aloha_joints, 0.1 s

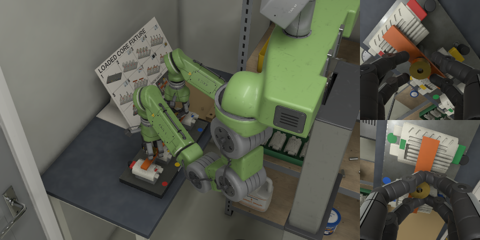R joints -2 -15 50 80 117 153 102, 458 -181 111, 0 2 -100, 96 28 0, 0, tips 21 2 142, 18 9 148, -18 9 146, -18 2 143. L joints -25 -5 44 75 62 -150 -138, 456 19 110, 0 -1 -100, 71 -70 1, 30, tips 19 23 147, 18 -23 147, -18 -23 147, -18 23 147. Torso joints 828. Base. Camera -150 957 1355, 33 -63 -70, -89 -45 -2
[-0.438, -0.089, 0.761, 1.315, 1.087, -2.617, -2.403, 0.24, 0.019, 0.023, 0.147, 0.018, -0.023, 0.147, -0.018, -0.023, 0.147, -0.018, 0.023, 0.147, -0.034, -0.256, 0.869, 1.389, 2.038, 2.672, 1.775, 0.00, 0.021, 0.002, 0.142, 0.018, 0.009, 0.148, -0.018, 0.009, 0.146, -0.018, 0.002, 0.143, 0.828, 0.000, 0.000, 0.000]

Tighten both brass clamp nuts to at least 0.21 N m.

[-0.437, -0.078, 0.732, 1.336, 1.089, -2.619, -2.401, 0.24, 0.019, 0.024, 0.146, 0.018, -0.023, 0.146, -0.018, -0.023, 0.147, -0.018, 0.023, 0.147, -0.042, -0.264, 0.874, 1.384, 2.041, 2.658, 1.921, 0.00, 0.018, 0.016, 0.133, 0.018, -0.027, 0.124, -0.018, -0.024, 0.125, -0.018, 0.026, 0.125, 0.830, 0.000, 0.000, 0.000]
